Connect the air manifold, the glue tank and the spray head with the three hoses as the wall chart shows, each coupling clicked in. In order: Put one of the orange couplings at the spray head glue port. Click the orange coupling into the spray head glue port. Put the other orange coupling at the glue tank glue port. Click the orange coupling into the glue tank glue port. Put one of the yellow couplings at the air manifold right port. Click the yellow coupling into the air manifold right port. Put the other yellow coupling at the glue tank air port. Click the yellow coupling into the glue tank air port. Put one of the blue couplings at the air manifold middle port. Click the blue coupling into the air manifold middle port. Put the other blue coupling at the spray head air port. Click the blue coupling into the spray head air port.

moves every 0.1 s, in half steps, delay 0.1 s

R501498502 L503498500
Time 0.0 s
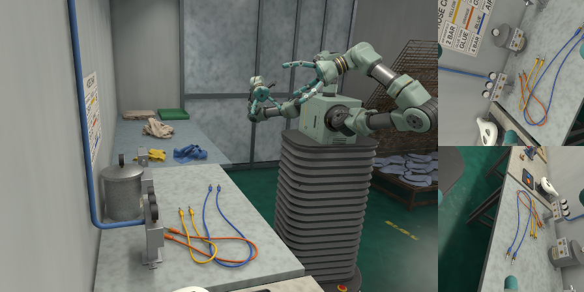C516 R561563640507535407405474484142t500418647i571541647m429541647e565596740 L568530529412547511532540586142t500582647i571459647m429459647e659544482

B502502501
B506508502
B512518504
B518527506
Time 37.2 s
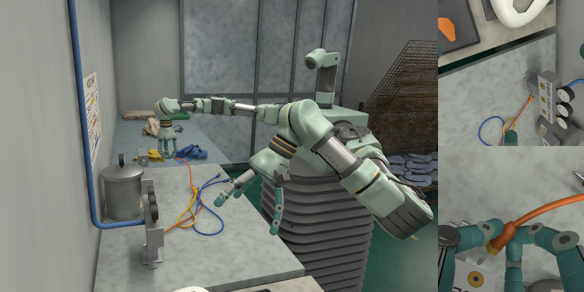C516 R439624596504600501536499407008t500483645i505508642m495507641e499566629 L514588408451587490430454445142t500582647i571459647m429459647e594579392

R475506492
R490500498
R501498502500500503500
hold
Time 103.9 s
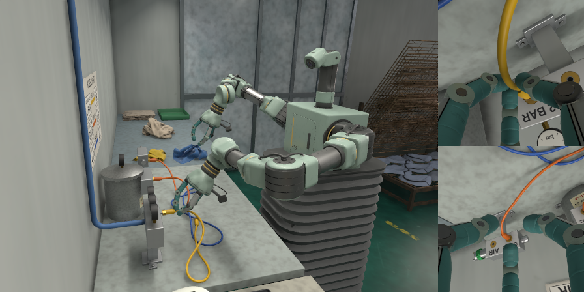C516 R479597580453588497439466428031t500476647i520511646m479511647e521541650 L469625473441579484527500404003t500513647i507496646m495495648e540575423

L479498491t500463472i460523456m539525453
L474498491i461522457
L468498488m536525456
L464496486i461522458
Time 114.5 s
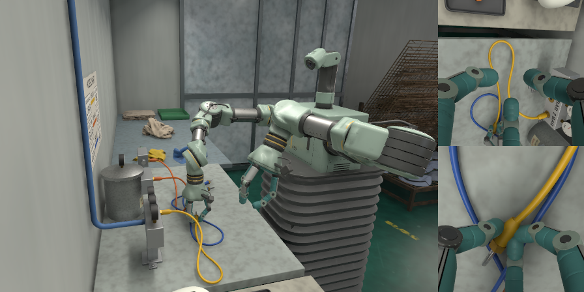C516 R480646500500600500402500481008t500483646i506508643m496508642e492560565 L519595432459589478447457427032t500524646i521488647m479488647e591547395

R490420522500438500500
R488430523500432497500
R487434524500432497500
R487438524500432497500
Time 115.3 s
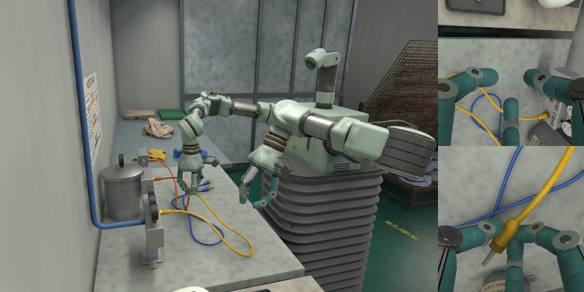C516 R475622508501600501445501416008t500483646i506508643m496508642e491554577 L519595433459589478447457427032t500524646i521488647m479488647e591547395

R472486550500432497500
R469494553499432498500
R467500557499430498500
R467506557499432498500
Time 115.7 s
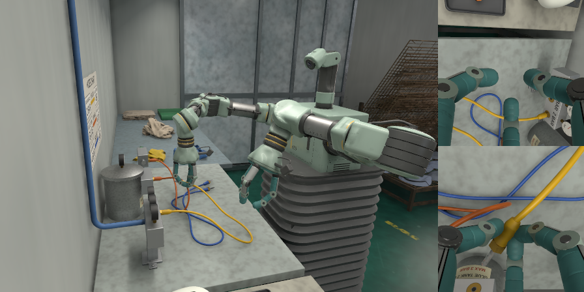C516 R470620516502600501484501401008t500483646i506508643m496508642e489558584 L519595433459589478447457427032t500524646i521488647m479488647e591547395

R464508557499434498500
R458512544499440498500
R445514528500450500500
R442516510500462500500
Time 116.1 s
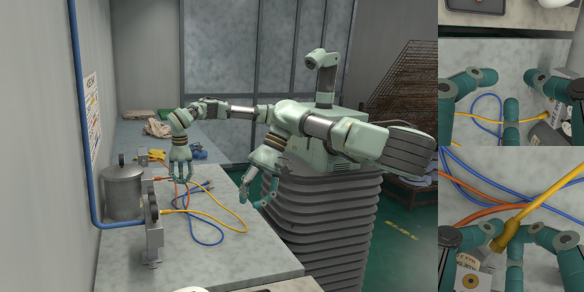C516 R463622525503600501523500403008t500483646i506508643m496508642e489564589 L519595433459589478447457427032t500524646i521488647m479488647e591548395

R449514499500476500500
R466510494500486500500
hold
hold
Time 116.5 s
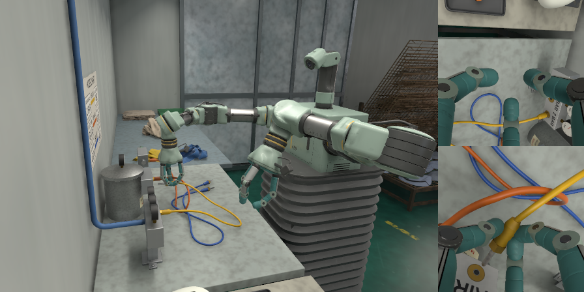C516 R454625525504600502537500407008t500483646i506508643m496508642e489568584 L519595432459589478447457427032t500524646i521488647m479488647e591548395

hold
hold
R500498503
R496498501500504500500
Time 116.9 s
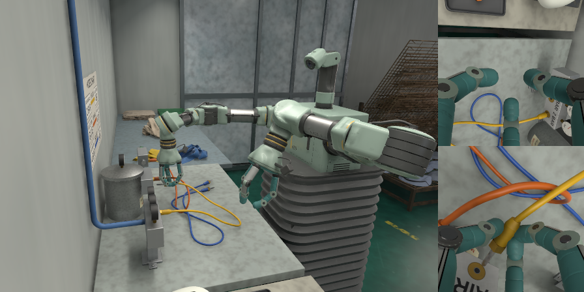C516 R454625525503600502538500407008t500483646i506508643m496508642e489568584 L519595433459589478447457427032t500524646i521488647m479488647e591548395

R490498498498506501500
R489498496498508501500
R489498496
R490498498500504500500
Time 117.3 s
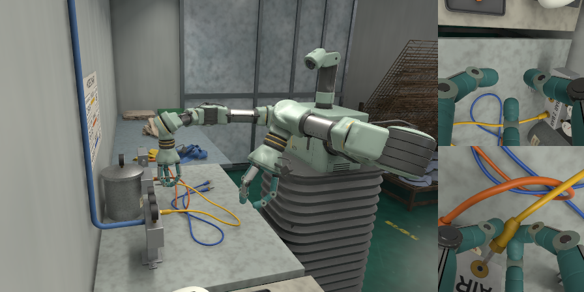C516 R452625524503600501534500406008t500483646i506508643m496508642e489568583 L519595432459589478447457427032t500524646i521488647m479488647e591548395

R490498498
R489496499
R489496499
hold
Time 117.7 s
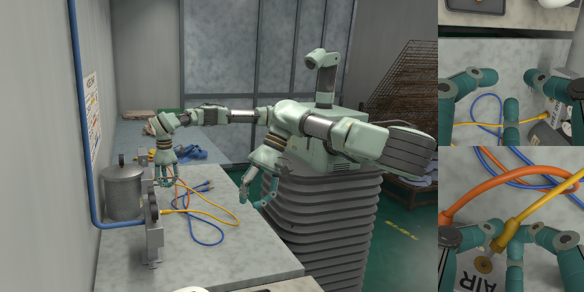C516 R450625523503600501533500406008t500483646i506508643m496508642e489568580 L519595433459589478447457427032t500524646i521488647m479488647e591548395

hold
hold
hold
R503494503496500511500
R503490503493500522500
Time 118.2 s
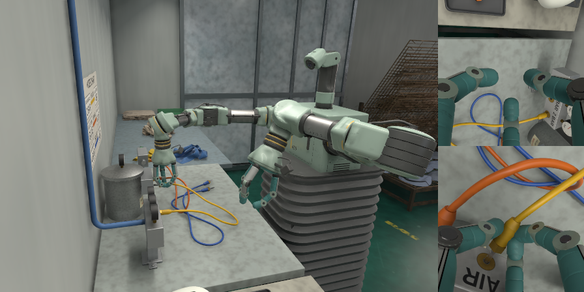C516 R449625523503600501533500406008t500483646i506508643m496508642e489568580 L519595433459589478447457427032t500524646i521488647m479488647e591548395

R503490503490500532500
R503490503489500533500m528478469
R504492502490500535500
R503492503490500532500
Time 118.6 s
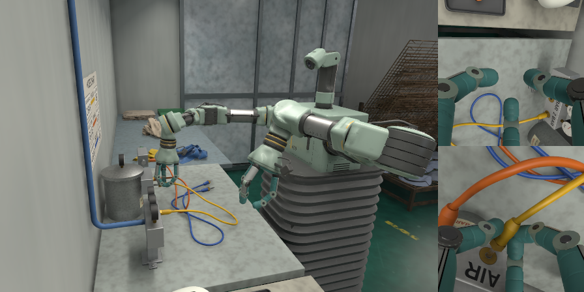C516 R449625523486599496533501406008t500483646i506508643m496508642e489569590 L519595433459589478447457427032t500524646i521488647m479488647e591548395

R500492500
R494494500
R490494498498500501500
R487494498
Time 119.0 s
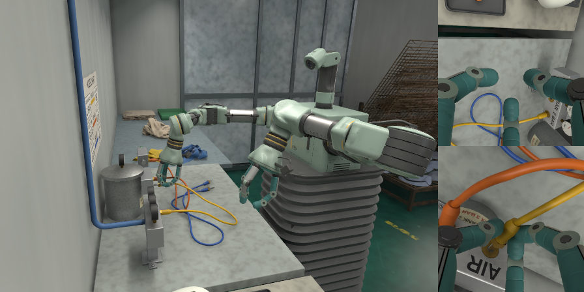C516 R449625523475597493533502406008t500484646i506509643m497508642e489570592 L519595433459589478447457427032t500524646i521488647m479488647e591548395

R486492499
R485492497
hold
R494494500
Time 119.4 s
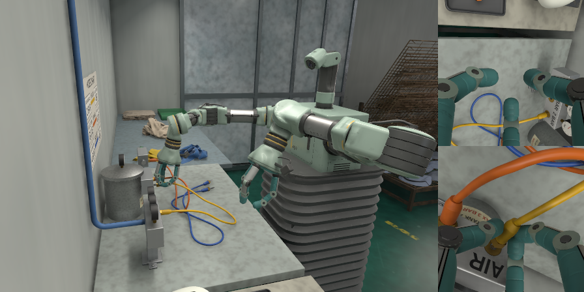C516 R447625522476597493533502406008t500484646i506509643m497508642e489570591 L519595433459589478447457427032t500524646i521488647m479488647e591548395

hold
hold
hold
R504496505495502515500t500528483i474481476m523483478
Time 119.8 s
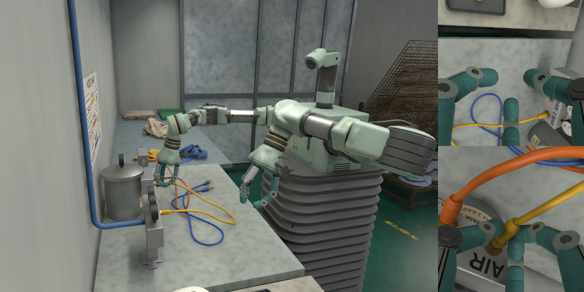C516 R447625522476597493533502406008t500484646i506509643m497508642e489570591 L519595433459589478447457427032t500524646i521488647m479488647e591548395

R515496508489504530500t500510496i490493494m508493494
R529500512485506541500t500499500i501500500m499500500
R541502515484506543500t500498500i502501500m499501500
R554506517485506541500t500497499i503501499m498501499
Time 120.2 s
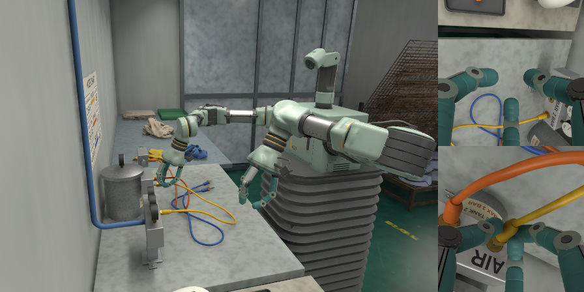C516 R449624523456589488530501405012t500481646i508510644m494509643e490572599 L519595432459589478447458427032t500524646i521488647m479488647e591548395

R555504519486506539500t500496499i503501499m498502499
R539502514489504528500t500497500i506502501m493503501
Ri509501503m491502504
Ri511500504m490501504
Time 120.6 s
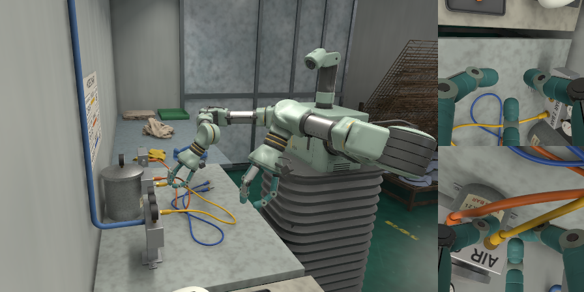C516 R456625525440578483527500404021t500478646i513512644m489511644e491576605 L519595433459589478447457427032t500524646i521488647m479488647e591548395

Ri511500503m493500503
Ri509500502m495500501
Rt500503501i499497501m502497501
Rt500504501i495498500
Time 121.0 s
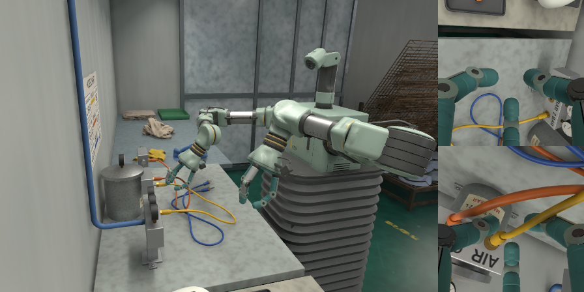C516 R456625525440578483527500404030t500478646i523512647m482511646e491576605 L519595433459589478447457427032t500524646i521488647m479488647e591548395

R500498500t500504500i493497499
Rt500506500i493497499m505497500
R497498500t500506500i494497499m505497500
Rt500505500i494497500m505497500
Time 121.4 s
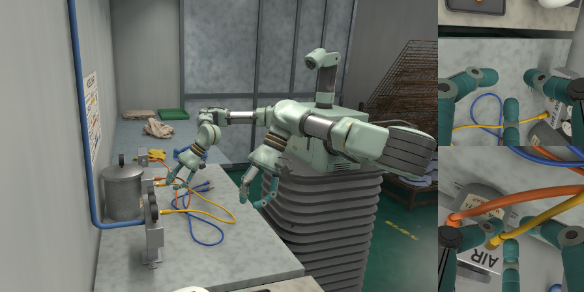C516 R456625525440579483527500404015t500485647i515508647m487507647e491576605 L519595433459589478447457427032t500524646i521488647m479488647e591548395

R498496501t500506500i495497500m505497500
Rt500505500i495497500m506497500
R497498503t500506500i494497499m506496499
Rt500507499i493496499m505497498
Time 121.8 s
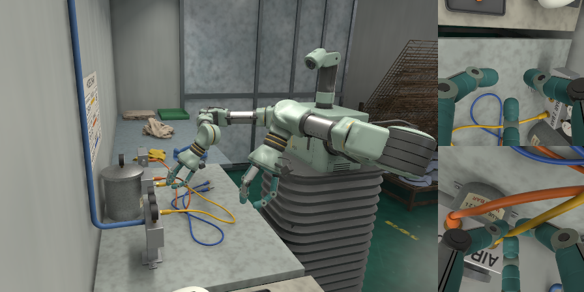C516 R456625525440578483527500404008t500489648i512507648m490506649e491576605 L519595433459589478447457427032t500524646i521488647m479488647e591548395

R494500502t500503498i497498498
Rt500517490i479488486m523487485
R493500501t500530480i465479469m537478468
R490500501t500538470i459475455m544474451
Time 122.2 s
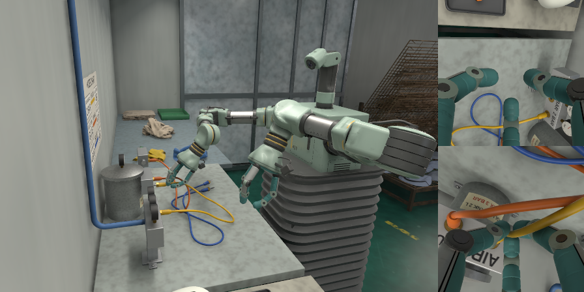C516 R455625525440579483527500404004t500491647i508506646m491506648e491576605 L519595433459589478447457427032t500524646i521488647m479488647e591548395

R484500500i460476457
R479500500t500536471
R472498501
R466498500
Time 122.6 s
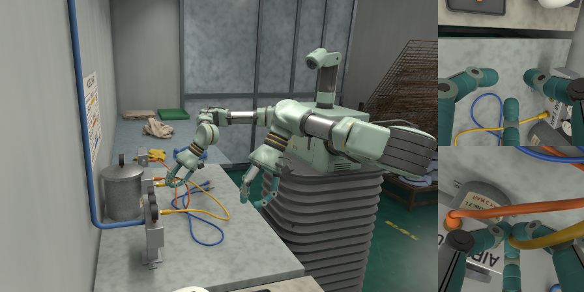C516 R454625524441579483527500404003t500492647i507506645m491507648e491576605 L520594433459589478447457427032t500524646i521488647m479488647e591548395

R459498501
R456498501i462476458
R452496502m544473452
R450498500
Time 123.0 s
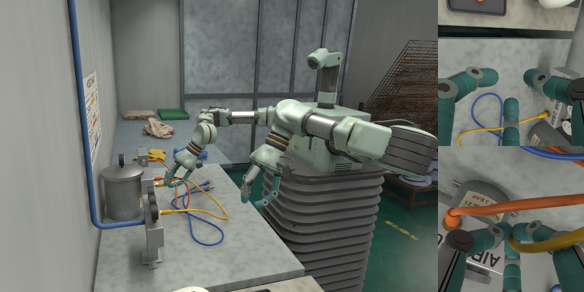C516 R451624524441579483528500404003t500492646i506506645m491507648e491576604 L520594433459588478447457427032t500524646i521488647m479488647e591548395

R463502503
Ri462475459m540472453
hold
R477500504i462475460m537473455
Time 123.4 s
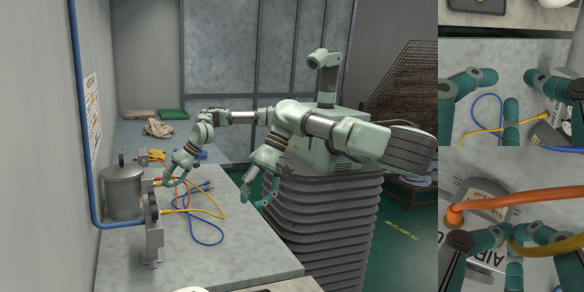C516 R450624524442580483528500404000t500493646i507507645m498507646e491576603 L520594433459589478447457427032t500524646i521488647m479488647e590548395

R484500506t500534473 L496500501
R485500505
hold
hold
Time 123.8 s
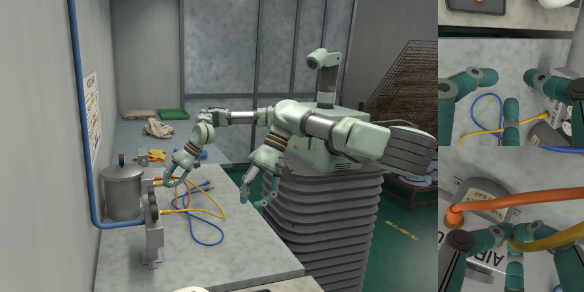C516 R451624524442579483528500404000t500493646i507507645m498507646e491576604 L519595433459589478447457427032t500524646i521488647m479488647e591548395

hold
R491498505
R501498504
R508498503
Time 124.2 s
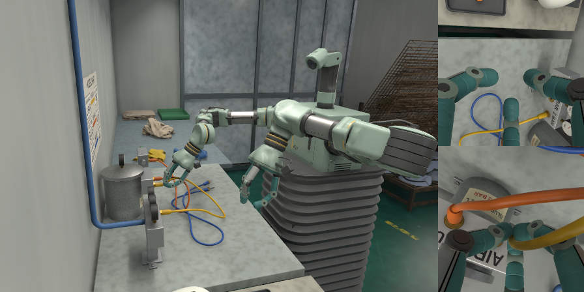C516 R451624524441579483528500404000t500493646i507507645m498507646e491576604 L519595433459589478447457427032t500524646i521488647m479488647e591548395

R511498504
R510498502
hold
hold
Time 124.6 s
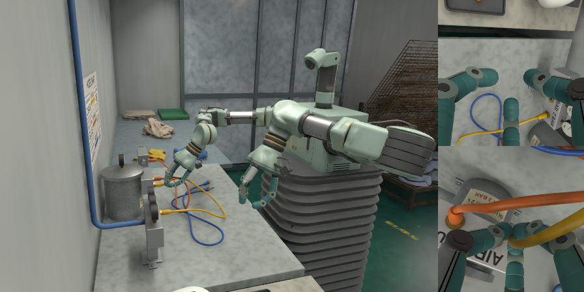C516 R452624524440578483527500404000t500493646i507506645m498507646e491576604 L519595433459589478447457427032t500524646i521488647m479488647e591548395

hold
hold
R503496503m536474456 L498500525499508498500
R500496503t500524482i471481474m527480471 L493504551496516495500e456484514
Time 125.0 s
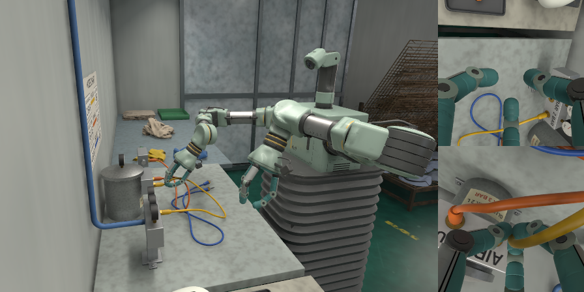C516 R452624524440578483527500404000t500493646i507506645m498507646e491576604 L519595433459589478446457427032t500524646i521488647m479488647e591547395

Rt500503495i493494493m504494491 L487510587496528493500e427472528
R503494503t500486500i511504501m485505500 L483512609497534490500
R515478505t500484501i514507502m482507500 L480516625495538488500
R530460514498502501500t500484502i515509504m479504502 L480516630495542488500
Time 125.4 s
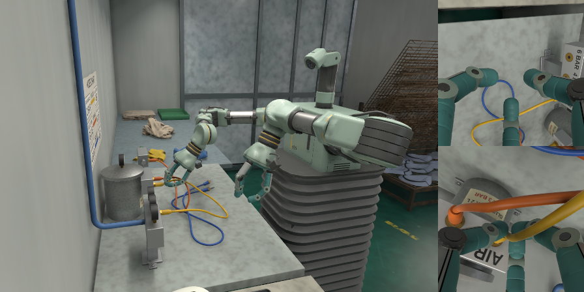C516 R453624524440579483527500404018t500482646i514508645m489511645e491575604 L516597450461590483431459440032t500524646i521488647m479488647e576542401

R544438533494510500500t500494501i512507502m488501501 L478516632495542491500
R550432555490520495500m496499501 L481516632497544490500
R540438584481536490500t500502500m501499501 L480516633496544493500
R526456607476550487500i498499500 L478516632496544493500
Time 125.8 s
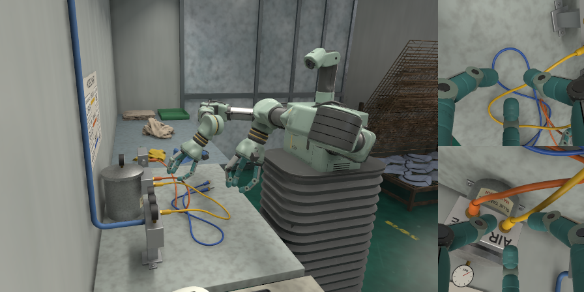C516 R459614530440579485520496402037t500475647i525514647m478512646e492569608 L513600470463592489418462458032t500524646i521488647m479488647e561540410

R513470623471558485500t500501500i496498500 L478516632496542493500e405496589
R508474627471562485500i495497500 L478516632498542494500e413498592
R508474627470562486500 L480516630498544494500
R510472626471564488500 L481518629499544496500
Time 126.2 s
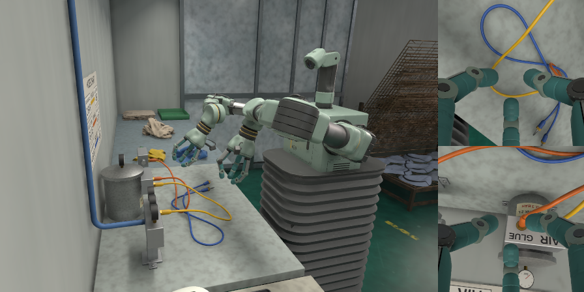C516 R462609551443581491485479404033t500476647i522513647m479512647e497563624 L509604494465594497408465482032t500524646i521488647m479488647e544539426

R511474624472564489500 L480516628497544497500
R510474623474564491500 L480516628499544498500
R510474623475564492500 L480516628499544498500
R510474623475566495500 L480516628500544500500
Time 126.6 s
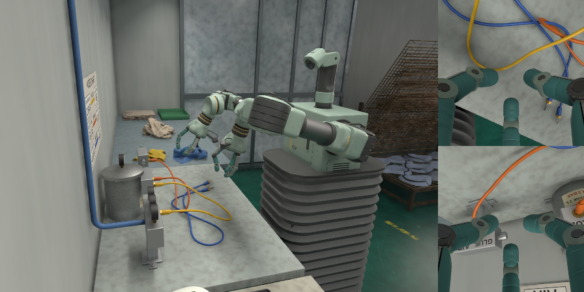C516 R464604577446584499444464425032t500476647i520512647m479512647e511559645 L505607520468594505406467511032t500524646i521488647m479488647e529541448

R510474623475566495500 L480518628500544500500
R510472623476566497500 L480516628500544500500
R510472623476566497500 L480516628500544503500
R510474620476564500500 L481516626500544503500
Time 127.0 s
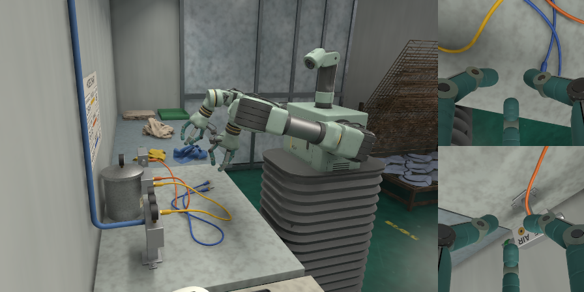C516 R465600599450586507420456459032t500476647i520512647m479512647e524559658 L501611543471595513412468536032t500524646i521488647m479488647e523544466

R511476614479562503500 L482516621501542504500
R510478604481556503500 L483514609501538504500
R508480580486546502500 L486510585501530504500
R505484559490532501500 L491506560501522504500
